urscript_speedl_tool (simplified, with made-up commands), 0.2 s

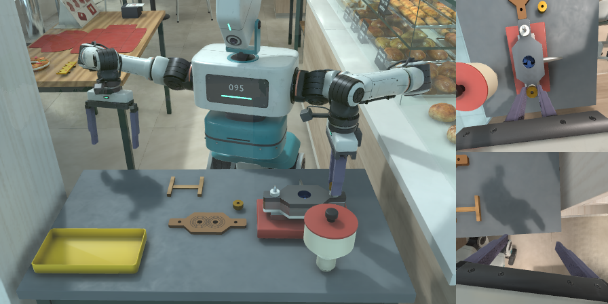R -373 694 1213, -3 99 -13, -97 0 23, 128. L 251 664 913, 0 100 0, 2 0 100, 28. Base. Camera 788, -1 52 85, 100 3 0

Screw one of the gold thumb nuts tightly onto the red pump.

right: speedl(in_tool([0.000, 0.000, 0.000, 0.00, 0.00, 0.00]), a=5)
right: rq_move(0)
left: speedl(in_tool([0.000, 0.000, 0.000, 0.00, 0.01, 2.00]), a=5)
left: rq_move(223)
set_base([0.000, 0.000, 0.00])
